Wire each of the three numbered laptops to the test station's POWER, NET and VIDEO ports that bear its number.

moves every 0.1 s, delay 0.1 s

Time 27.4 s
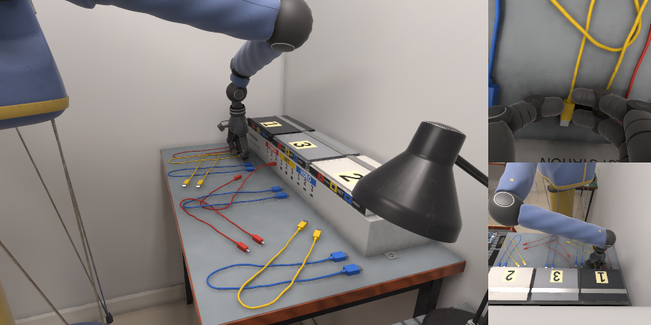C522 R496615562503599513458490590009t500481659i515510660m485515660e524496454

R499495500t500505498i500499498m500496499
R499488500t500505498m500496499
R500477496t500505498i500498498m500496498
R502464490501501499500m500495498
R504458481e509476477
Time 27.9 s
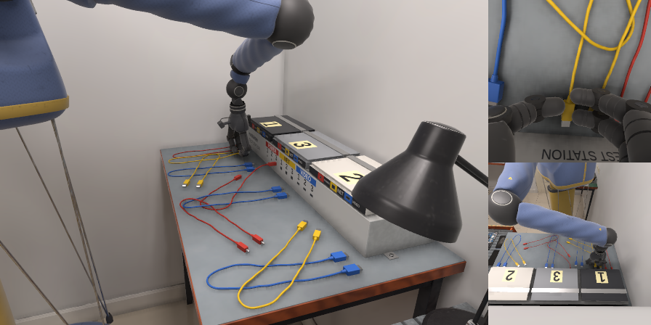C522 R497611561503599513458490590007t500483659i515510660m485514660e525493453

R507460472501501499500t500506497i500496498
R511470463500501499500m500494498
R513482456500502499500t500507496m500493497
R514491452i500495497
R515497450500502499500t500508496i500494497
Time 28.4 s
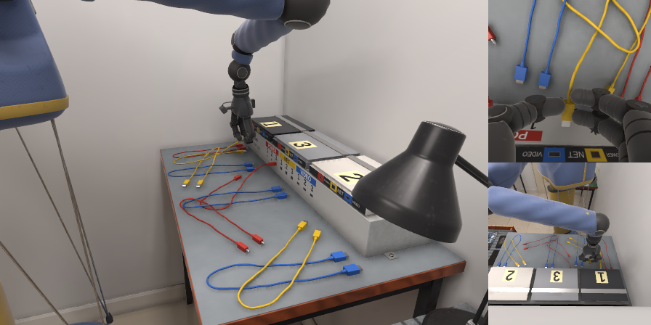C522 R502594545506599515460489591007t500483659i515510660m485514661e529483434

R515499450501502499500e500494443
R514499450t500509495m500492496
R513501452500501499500
R513506456500502499500t500510495i500493496m500491496
R513513464500502499500
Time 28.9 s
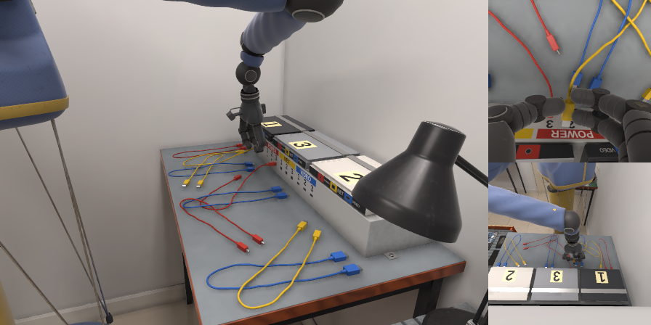C522 R511595516508598516462488592006t500483659i515510660m485514660e529481401

R513521473500501499500t500511494i500492496m500490496
R510523483501501499500
R506519490t500512493i500491495m500489495e497504488
R503512495e498503495
Rt500513492i500490494m500488494
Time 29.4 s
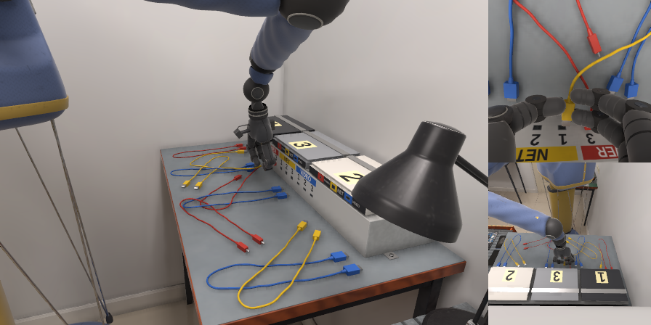C522 R517605506509598517464487592006t500483659i515510660m485513661e527484392

hold
hold
Rt500515491i500489493m500487493
R503499501499499501500
R511499504497496505500
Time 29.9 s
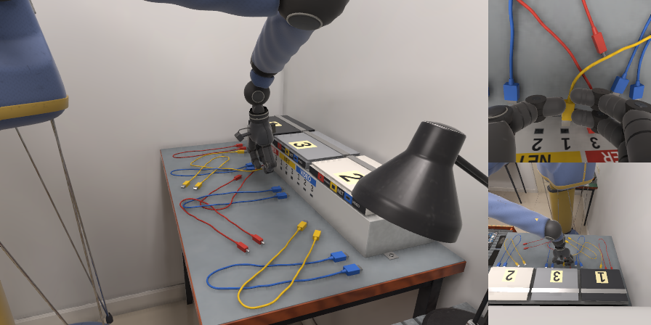C522 R517606505510598517464487593006t500483659i515510660m485513661e526484391

R513500505497496506500t500516490i500487493m500486493
R510502504
R504503502
R503502501t500518489i500486492m500485492
R502501501
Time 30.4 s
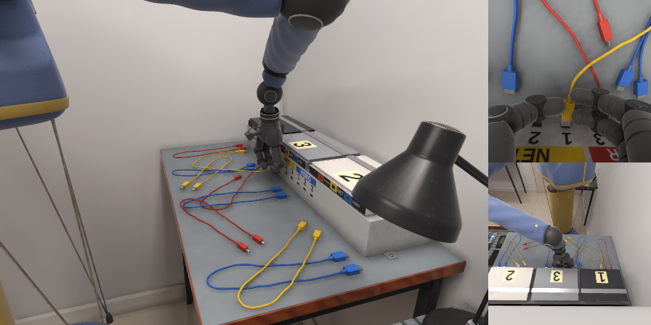C522 R523607507503599514461488591006t500483659i515510661m485513661e527484395

R501500501t500519488i500486491m500484491
R501499501
R502498500t500519487i500485490m500483490
R501498500
Rt500520487i500484490m500482490
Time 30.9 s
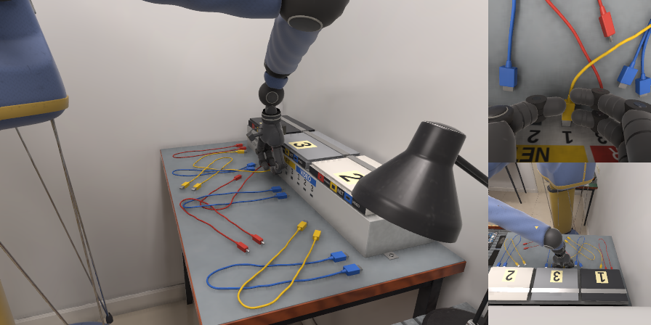C522 R524608507503599514461488591005t500484660i515510661m485513661e527485395

hold
Rt500521486m500481490
Ri500483489m500481489
R500498500501500500500t500522485
R501498500503500501500
R501498500501500500500t500523484i500482488m500480488
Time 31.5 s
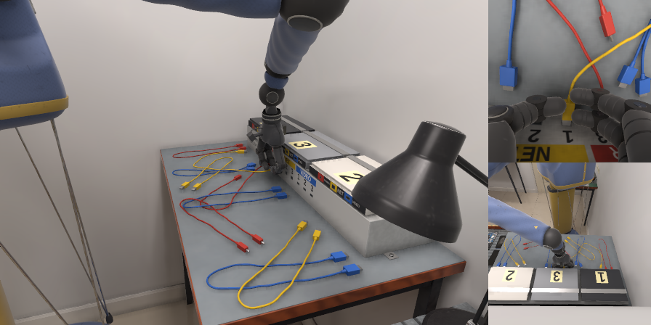C522 R524608507502599516461486591005t500484660i515510661m485514661e527485393

R501498501496500498500
R502498503495500498500
R504498503499500500500t500524483i500481487m500478487
R507498502502500500500
R507498502502500500500
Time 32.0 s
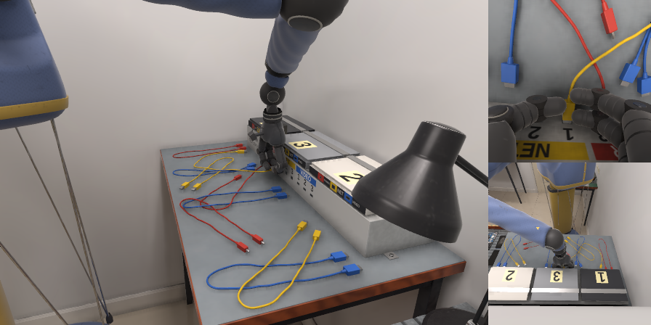C522 R525608508503599513461489591005t500484660i515510661m485514661e527485396

R507498503t500525482i500480487m500477487
R507498503
Rt500526481i500479486m500477486
hold
hold
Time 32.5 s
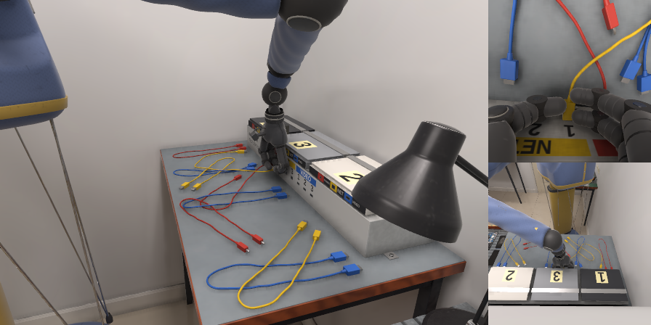C522 R527608508503599514461489591005t500484660i515510661m485514661e527485396

R501498501t500523483i500481487m500479487
R499497499t500511491i500493493m500490493
R498494499t500497498i500508498m500504498
R495488498500498500500t500491499i500513499m500509499
R488473497500490500500t500490500i500514500m500510500e500487492
R481463496500480500500i500509501m500507501e500482491
